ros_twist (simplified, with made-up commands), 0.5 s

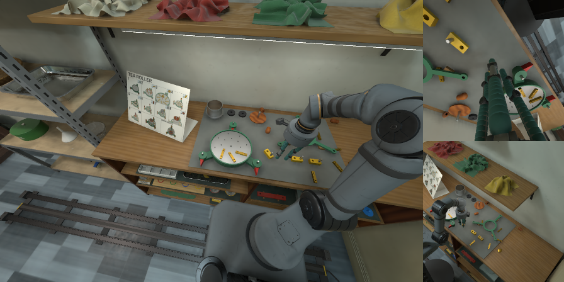R 412 -88 90, 0 1 -100, -100 -1 0, 30. Base. Camera 12 182 675, 58 11 -81, 18 -98 0

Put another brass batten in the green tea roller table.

twist: {linear: {x: 0.027, y: -0.225, z: -0.002}, angular: {x: 0.00, y: -0.01, z: -0.07}}
gripper: {position: 0.030}
cmd_vel: {linear: {x: 0.000, y: 0.000}, angular: {z: 0.000}}
